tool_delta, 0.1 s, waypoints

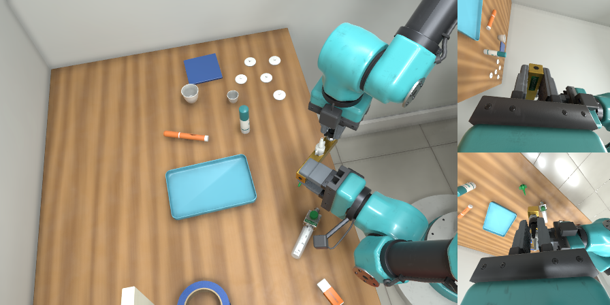R 149 686 465, 0 100 0, 84 0 -55, 16. L 98 740 395, -77 0 63, 1 -100 0, 22. Camera 1672, -7 85 52, 100 8 0

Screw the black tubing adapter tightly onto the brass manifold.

R500500499500500475500 L500501500500500500479
